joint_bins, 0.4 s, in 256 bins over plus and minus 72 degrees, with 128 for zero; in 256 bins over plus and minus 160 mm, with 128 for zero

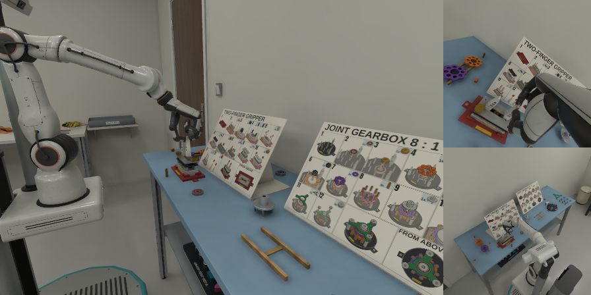R joints 15 -15 125 5 38 -33, 534 -74 147, 3 -1 -100, 100 -3 3, 1, tips 26 51 154, 26 83 156, 9 64 89, -15 61 79, -31 60 72. Torso joints 417. Base. Camera 232 -1001 387, 43 86 -26, 89 -45 -1

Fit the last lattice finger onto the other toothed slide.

128 129 129 129 126 128 0 128 128 128 128 128 128 128 128 128 128 128 128 128 128 128 128 128 128 128
